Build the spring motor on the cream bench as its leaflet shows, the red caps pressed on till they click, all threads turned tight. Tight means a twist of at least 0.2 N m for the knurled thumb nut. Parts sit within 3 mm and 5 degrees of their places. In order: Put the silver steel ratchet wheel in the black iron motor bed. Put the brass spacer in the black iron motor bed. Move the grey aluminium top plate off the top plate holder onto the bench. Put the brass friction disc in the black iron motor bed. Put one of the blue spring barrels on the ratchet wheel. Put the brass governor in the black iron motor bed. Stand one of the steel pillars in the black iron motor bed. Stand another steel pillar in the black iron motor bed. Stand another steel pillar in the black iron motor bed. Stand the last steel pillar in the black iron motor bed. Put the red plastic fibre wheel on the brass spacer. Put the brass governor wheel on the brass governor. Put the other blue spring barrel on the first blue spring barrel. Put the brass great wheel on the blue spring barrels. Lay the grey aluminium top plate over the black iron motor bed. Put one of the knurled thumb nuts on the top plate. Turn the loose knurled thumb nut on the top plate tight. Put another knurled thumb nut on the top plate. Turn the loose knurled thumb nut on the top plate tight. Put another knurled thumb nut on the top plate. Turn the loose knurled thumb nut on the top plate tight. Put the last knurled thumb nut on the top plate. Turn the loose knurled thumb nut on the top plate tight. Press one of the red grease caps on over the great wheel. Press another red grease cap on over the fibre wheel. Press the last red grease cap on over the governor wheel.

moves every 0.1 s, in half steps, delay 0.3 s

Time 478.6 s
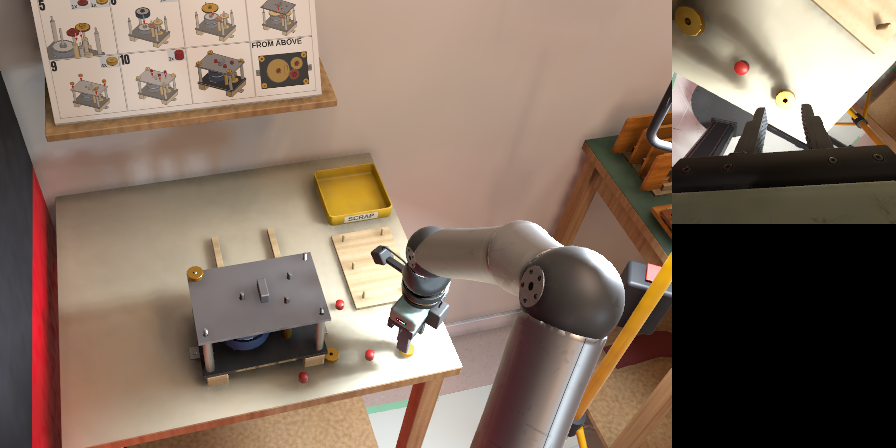C548 R544766422500600500559500581038e564646358

R500500500
R500502500
R500512502
R499522504
R499528504
R500530502
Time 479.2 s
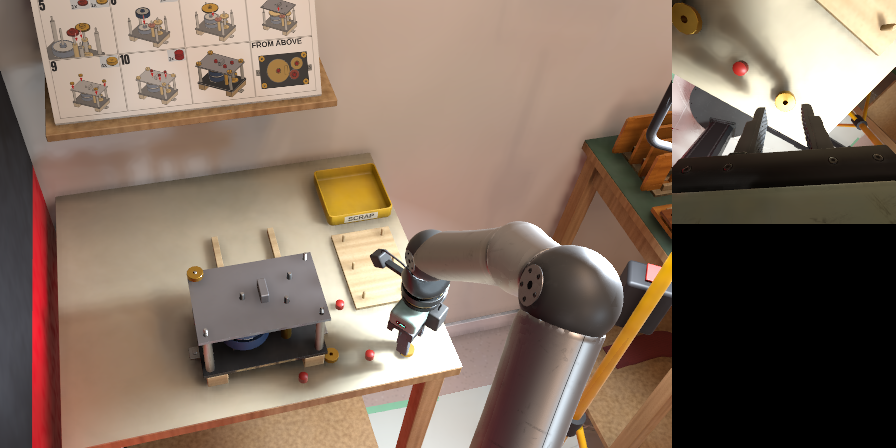C548 R544768422500600500559500581038e564647359

R500526502
R500518502
R500510500
hold
hold
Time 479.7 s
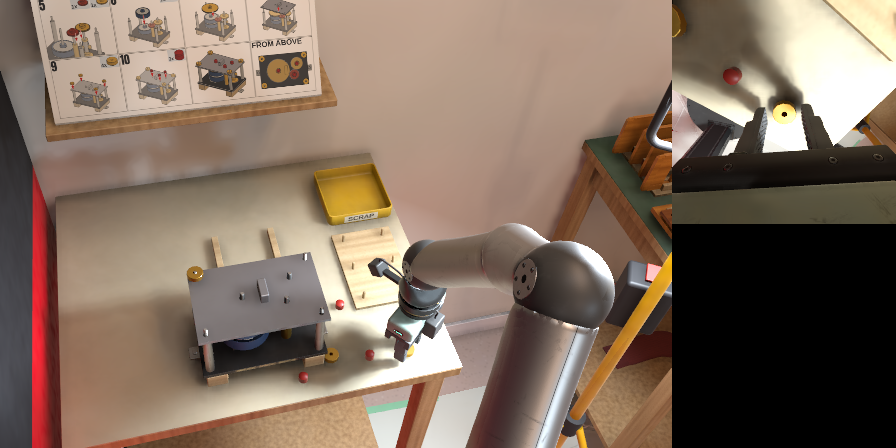C548 R544775423500600500559501581038e564650364

R500498500500500498462
hold
R500500500
hold
hold
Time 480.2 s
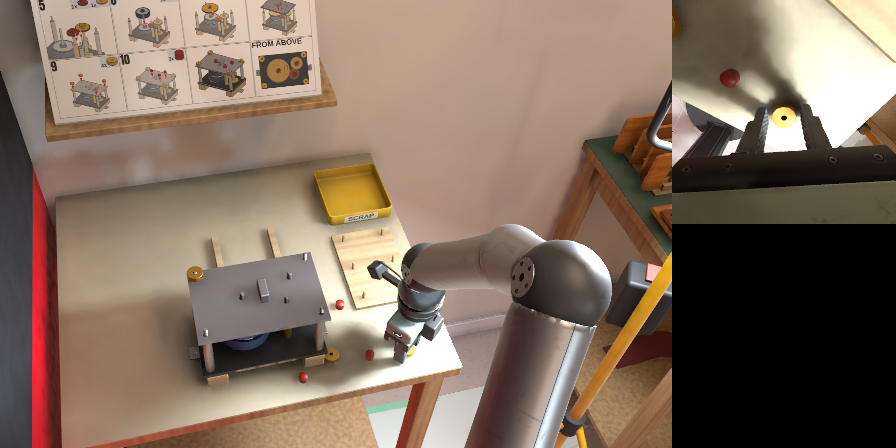C548 R544776423500600500559500581035e564651365

hold
R500482500500496500500
R498460500500490500500
R492430498500474500500
R484408497500456502500
R471400494500442502500
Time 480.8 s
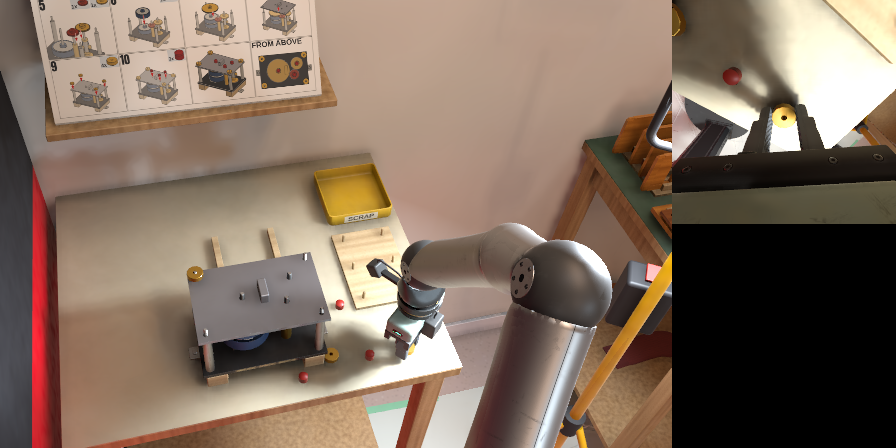C548 R544775423501600500558500582026e563650364

R455402491500434500500e499472453
R441416488498432500500e492478466
R433432487498432500500e488484477
R423450487500432500500
R418460484500432500500
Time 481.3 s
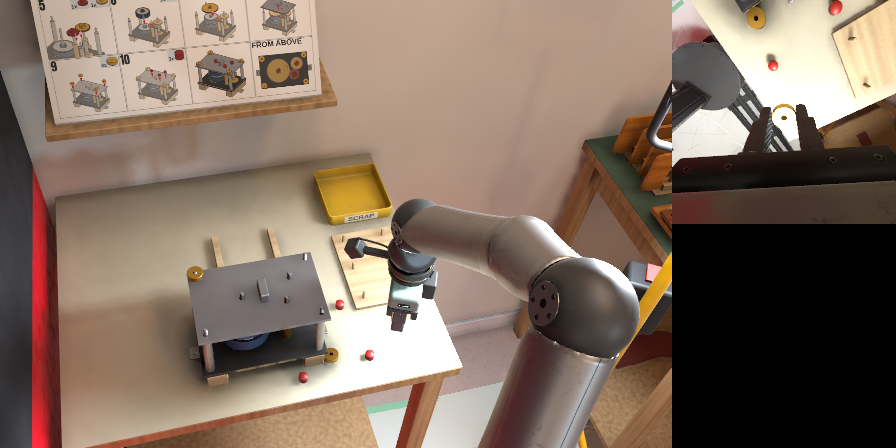C548 R537751421500600500517500599026e564641351

R414470483500432500500
R414480483500432502500
R414484483498430502500
R411484485500430500500
R408484482500432500500e489518537
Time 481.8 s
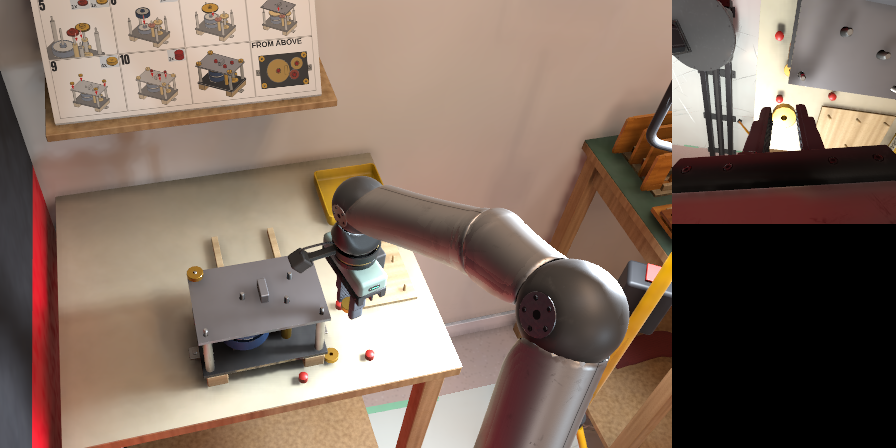C548 R513736416501600500446500584026e559639348

R406484481500432500500
R404486481500432502500
R398488480500432502500
R400492480500438500500
R404500481500446500500
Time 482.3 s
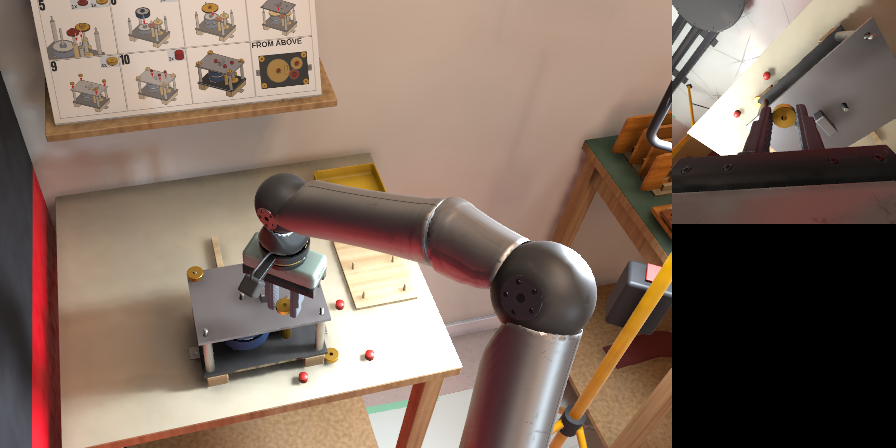C548 R488731411500600500405500532026e555643357

R423514485500458500500
R447524490500470500500
R473526495500484502500
R490522498502494502500
R500512500
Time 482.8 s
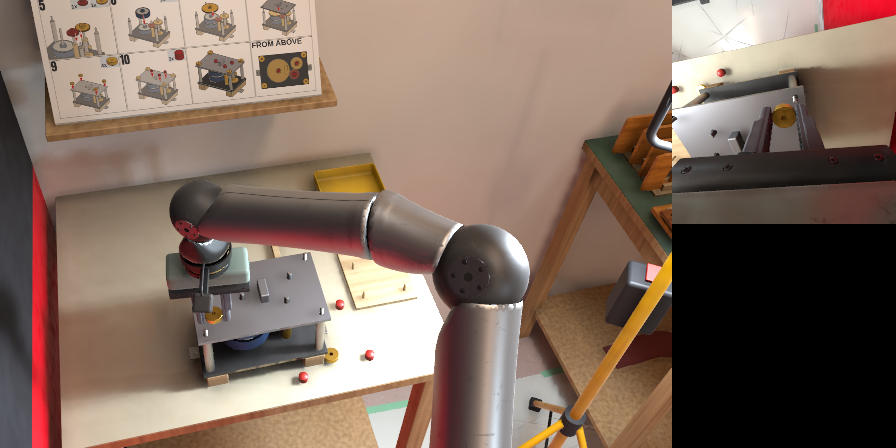C548 R463732406501600500402501481026e543651369

R500504500500500500500
hold
hold
hold
R500504500
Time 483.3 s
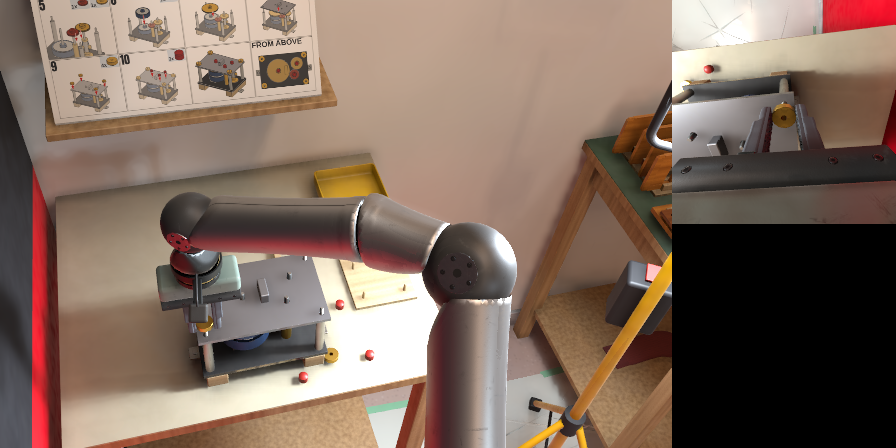C548 R461736406500600500403500476026e541653372

R500508498
R500508498
R500508500
R500508502
R500508500
R500508500
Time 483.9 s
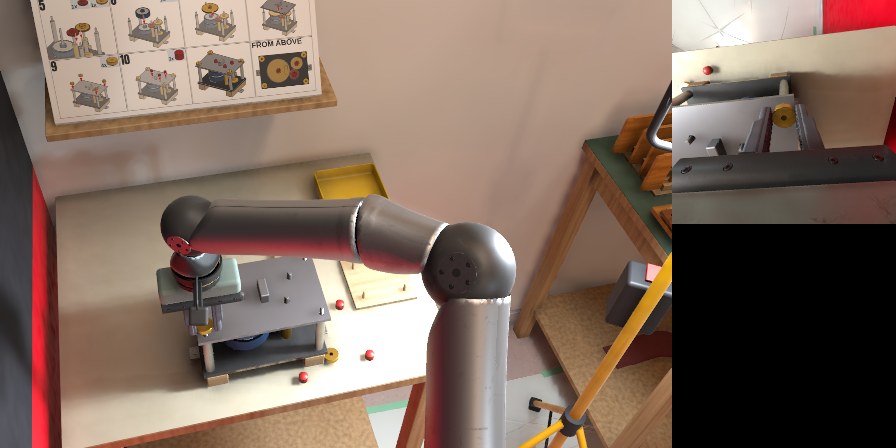C548 R461737406500600500403500476026e541653372

R500508500
R500508500
R500508500
hold
hold
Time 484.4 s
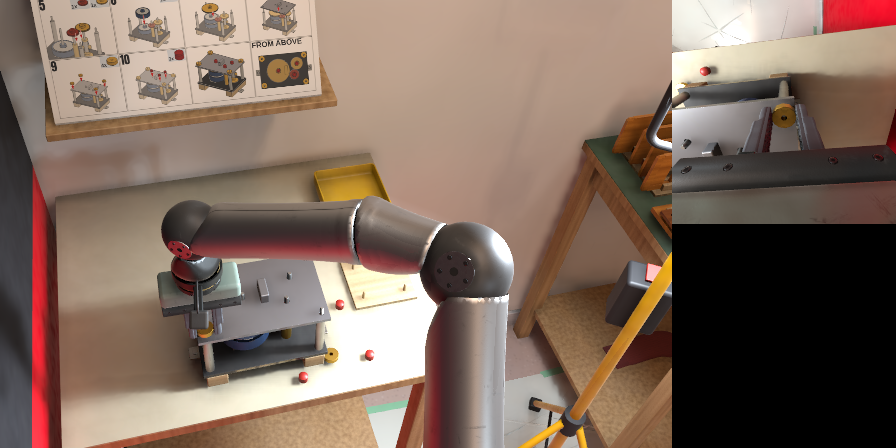C548 R461740406500600500403500476026e541654373

R500502500500546500500e493492493
R500502500500594500500
R500502498500608500500
R500502498500610500500
R502502498500610500500
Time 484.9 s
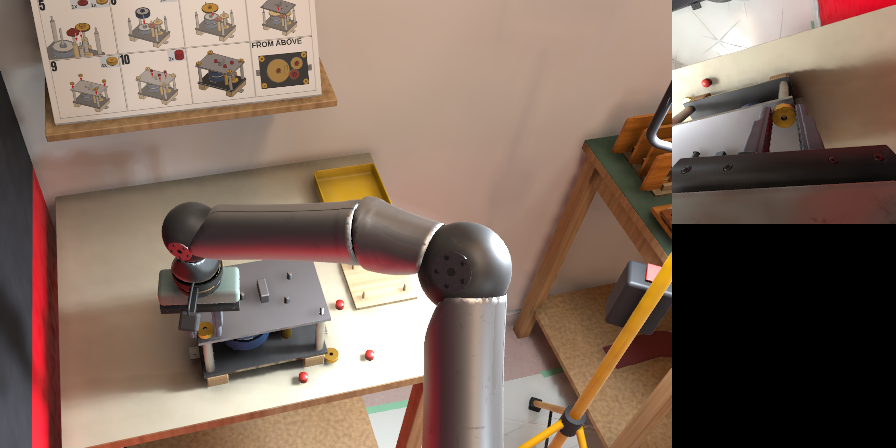C548 R461741406500600500400500491026e540654372

R502502498500610500500e476482475
R502502498498610500500
R502502498498610500500
R502502498500610498500
R502502498498610498500
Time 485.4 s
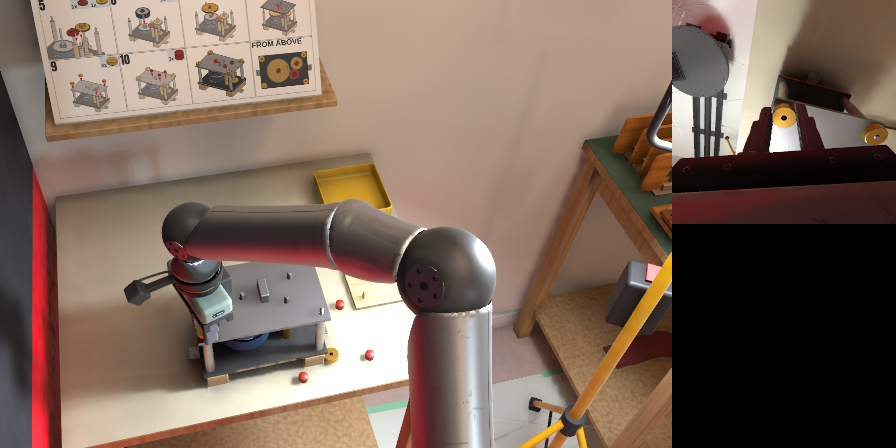C548 R461741406500600500452500588026e533647364

R502502498498610500500
R502502498500610500500
R503502496498610500500e481494484
R503502496498610500500
R503500496498610500500
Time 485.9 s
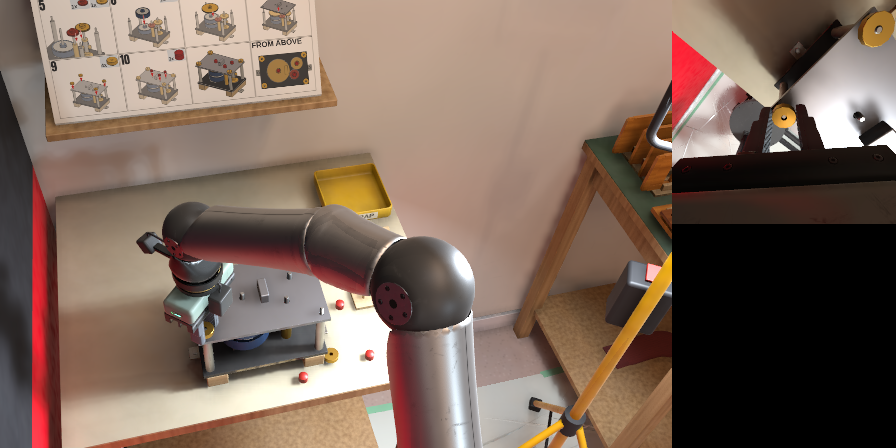C548 R461741406500600500553500585026e526642357

R501500496498610500500
R501500496498610500500
R501500496498610500500
R501500496498610500500e484498489
R501500496500610500500
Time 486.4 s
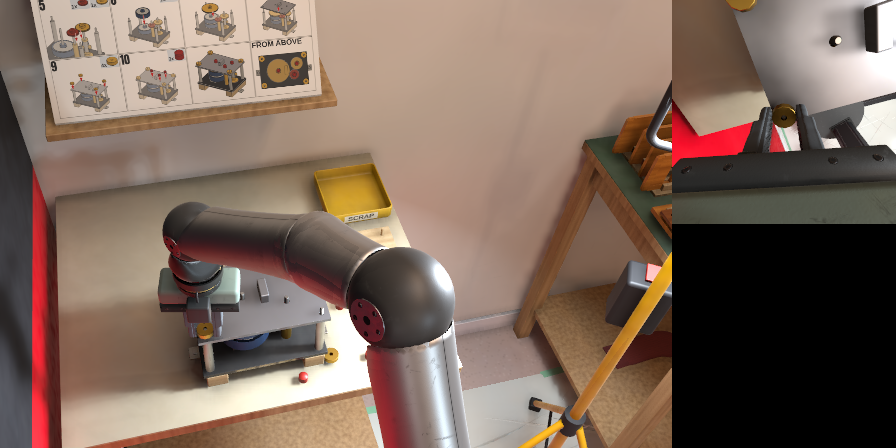C548 R461741406500600500600500505026e520640351

R501500496500610500500
R500500498498610500500
R500500498498610500500
R500500498500610500500
R500500498500610500500e486500489
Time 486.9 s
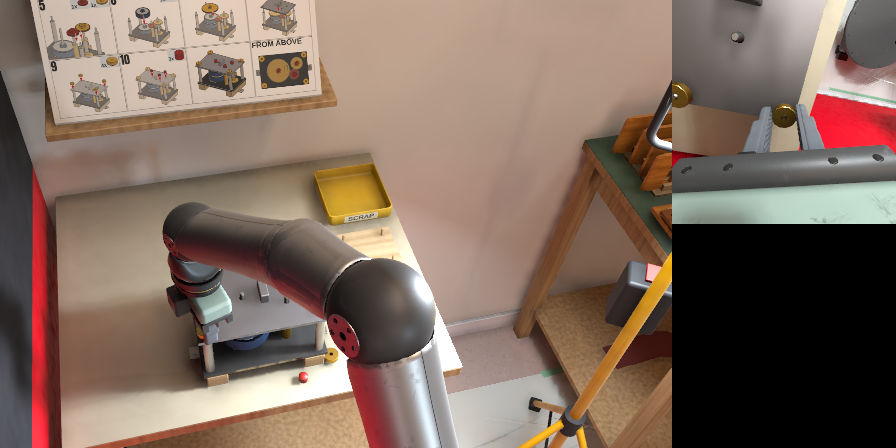C548 R461741406500600500543500410026e515639347

R500500498500602500510
R500500498500562500508
R500500498498520500500
hold
R500500502500492500500
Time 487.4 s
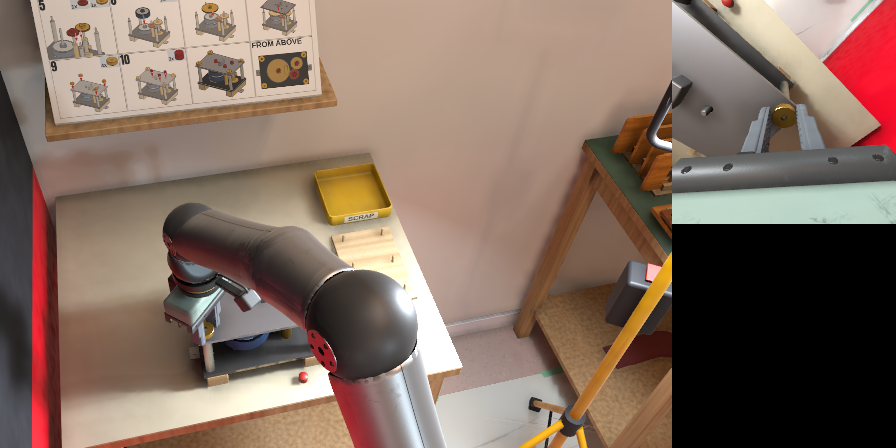C548 R461741406500600500453500412027e510639343

R500500500502452500500
R500500500500408500500
R500500500500390500500
R500500500500388500500
R500500500500386500500e521502518
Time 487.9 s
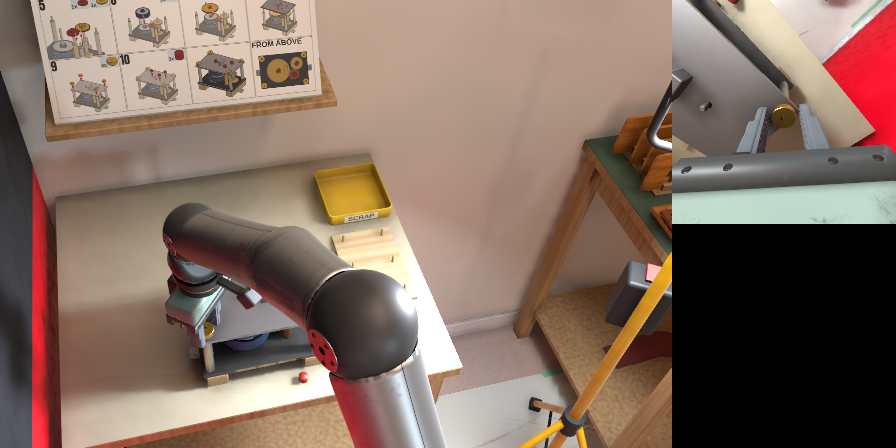C548 R461741406500600500469500405034e511639343

R500500500500386500500
R500500500500388500500
R498500500500388500500
R500502502500388500500
R500502500500388500500e522506521
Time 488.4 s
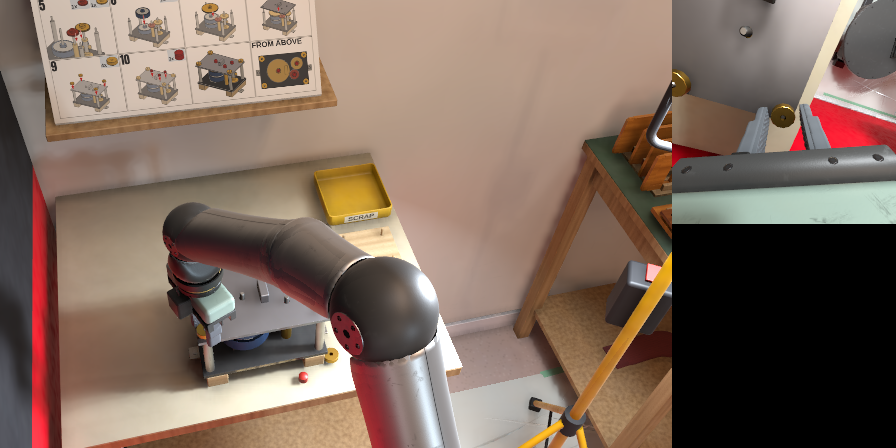C548 R461741406500600500570500429034e516640347

R500500498498388500500
R502500500498388500500
R500500500500386500500
R500500500500386500500
R500500500500388500500e526510523
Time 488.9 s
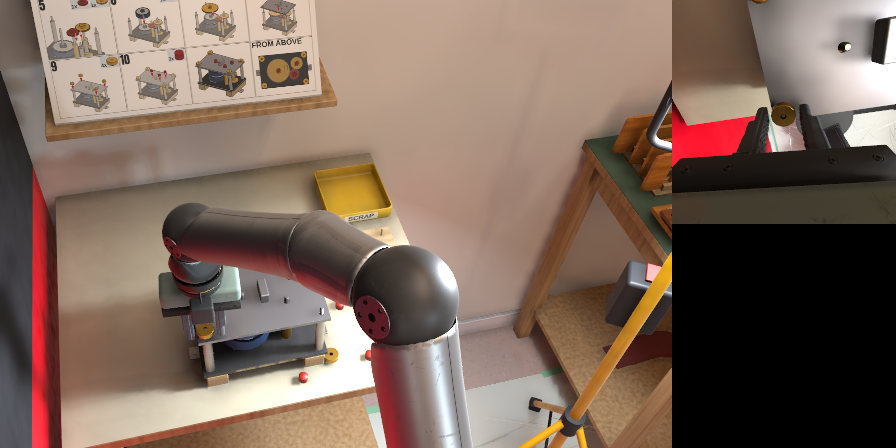C548 R461741406500600500596500529034e521641352

R500500500500388500500
R500500500500388500500
R498500500500386500500
R500500500500388500500
R502500500500388500500e529520530
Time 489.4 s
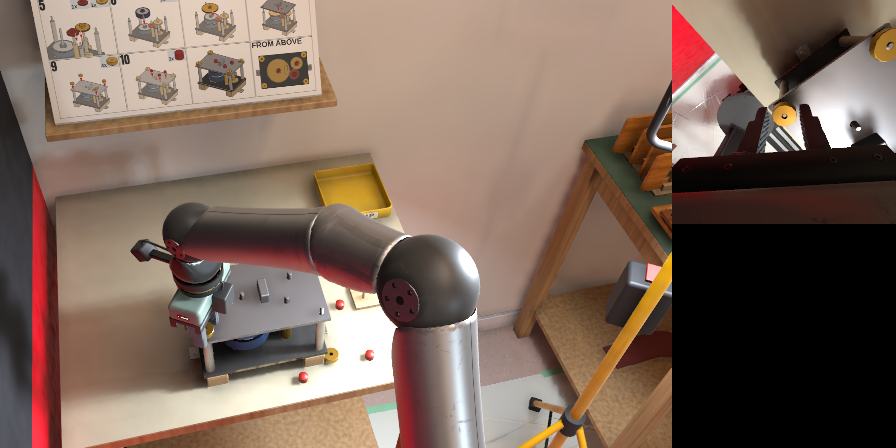C548 R461741406500600500518500598034e527643358

R500502500500386500500
R500502502500388500500
R500500500500388500500
R500500500500396500466
R500500500500436500500
